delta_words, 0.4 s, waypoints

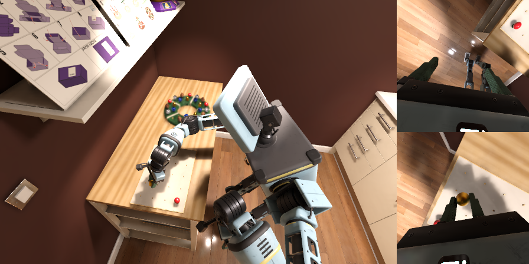R -218 897 461, -31 94 -17, -52 -1 86, 30. L 101 733 201, -1 100 0, -18 0 98, 110. Base. Camera 1837, 2 73 68, 100 -3 0

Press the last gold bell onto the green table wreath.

R right 23 up 6 away 146 cw 15 close 30 L right 0 B500500500
